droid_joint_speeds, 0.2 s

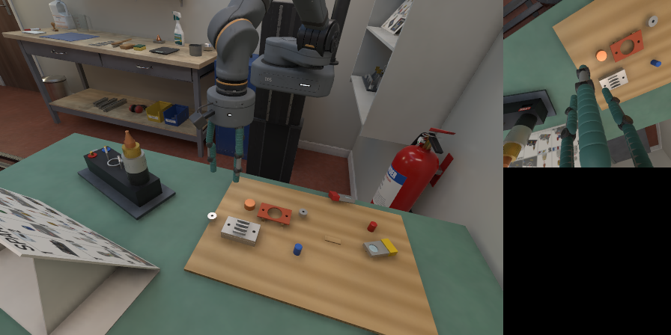R joints -47 67 44 94 -13 48 132, 550 -30 141, 1 0 -100, -26 97 0, 64. Torso joints 888. Base. Camera 1008 124 507, -78 -16 -60, -26 96 8

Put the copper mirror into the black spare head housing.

[-0.51, 0.23, 0.38, 0.06, 0.14, -0.52, -0.23, 0.50, -0.005, 0.000, 0.000, 0.00]
